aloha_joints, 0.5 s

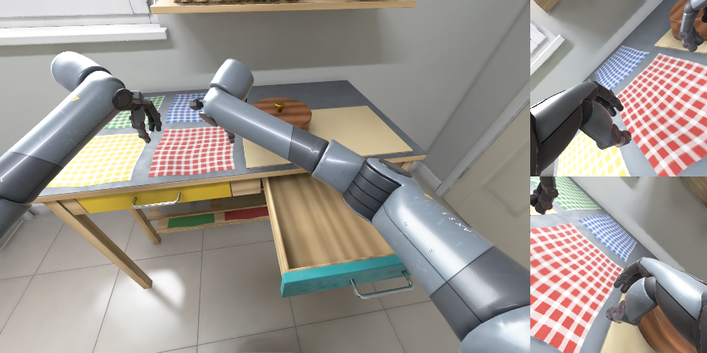R joints 74 12 -53 69 37 -78 51, 694 105 849, 3 0 -100, 98 22 3, 40, tips 16 18 124, 26 75 125, 6 75 125, -13 40 66. L joints 42 61 -23 97 55 -78 29, 668 332 867, 0 0 -100, -100 3 0, 40, tips 17 -18 124, 26 -75 125, 6 -75 125, -13 -40 67. Torso joints 463. Base. Head 0 45. Camera 132 0 1220, 71 0 -71, 0 -100 0
[0.740, 1.057, -0.402, 1.696, 0.967, -1.368, 0.503, 0.42, 0.017, -0.018, 0.124, 0.026, -0.075, 0.125, 0.006, -0.075, 0.125, -0.013, -0.040, 0.067, 1.295, 0.215, -0.917, 1.201, 0.642, -1.358, 0.882, 0.41, 0.016, 0.018, 0.124, 0.026, 0.075, 0.125, 0.006, 0.075, 0.125, -0.013, 0.040, 0.066, 0.463, 0.000, 0.000, 0.000, -0.002, 0.785]

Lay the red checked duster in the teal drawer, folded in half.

[0.756, 0.993, -0.469, 1.622, 0.849, -1.339, 0.613, 0.41, 0.017, -0.019, 0.124, 0.026, -0.074, 0.125, 0.006, -0.075, 0.124, -0.013, -0.040, 0.067, 1.391, 0.098, -0.933, 0.928, 0.697, -1.266, 0.815, 0.41, 0.017, 0.019, 0.124, 0.026, 0.075, 0.125, 0.006, 0.074, 0.125, -0.013, 0.041, 0.066, 0.463, 0.000, 0.000, 0.000, 0.000, 0.785]
